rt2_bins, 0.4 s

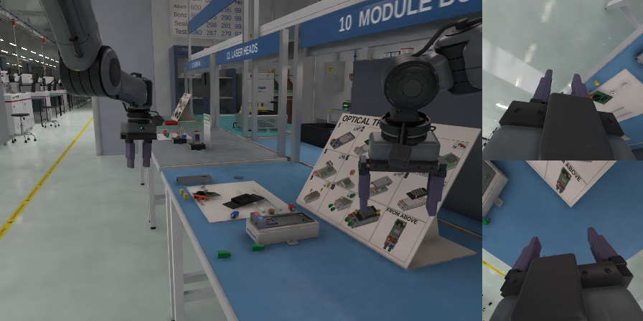R 258 -260 146, 26 -3 -97, 4 -100 4, 94. L 536 430 110, -11 0 -99, 87 -49 -10, 40. Base. Camera -359 -184 341, 93 30 -21, 31 -95 0

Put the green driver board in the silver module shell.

0 128 128 128 128 128 128 0 128 128 128 128 128 128 146 111 121 89
